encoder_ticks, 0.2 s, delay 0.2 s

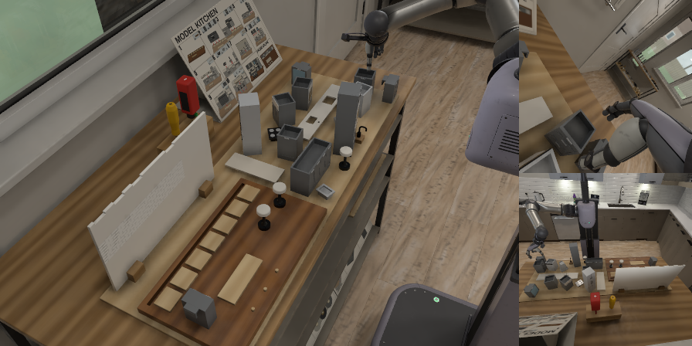R joints 125 63 39 103 -113 -86 119, 479 -374 148, -1 0 -100, 18 -98 0, 69, tips 12 -2 105, 20 80 105, 5 80 106, -8 33 55. Torso joints 826. Base. Camera 104 980 993, 37 -62 -69, -88 -48 -4
3473,2760,2497,3225,767,1072,3403,69,12,-2,105,20,80,105,5,80,106,-8,33,55,826,0,0,2048

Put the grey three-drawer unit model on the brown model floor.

3439,2756,2507,3200,763,1077,3431,69,12,-1,105,20,80,105,5,80,106,-8,33,55,825,0,0,2048
